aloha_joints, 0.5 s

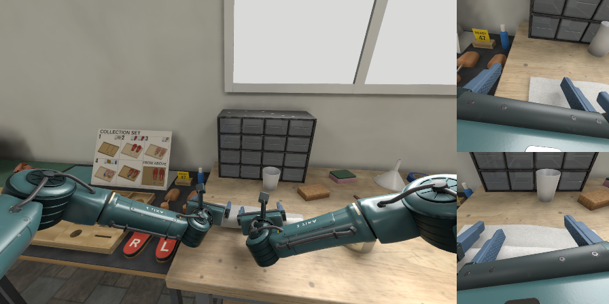R joints 94 10 -126 94 13 -75 -71, 607 -28 52, 95 -1 -31, 6 -97 22, 109. L joints 90 30 -122 97 2 -61 -70, 636 141 38, 94 0 -33, -5 -99 -12, 110. Torso joints 403. Base. Camera 120 12 466, 91 12 -40, 14 -99 0
[1.569, 0.524, -2.133, 1.688, 0.029, -1.071, -1.229, 1.00, 1.640, 0.172, -2.195, 1.645, 0.229, -1.301, -1.237, 0.99, 0.403, 0.000, 0.000, 0.000]

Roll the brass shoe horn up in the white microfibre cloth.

[1.614, 0.536, -2.158, 1.766, 0.048, -1.128, -1.230, 1.00, 1.585, 0.145, -2.161, 1.419, 0.232, -1.133, -1.333, 1.00, 0.399, 0.000, 0.000, 0.000]
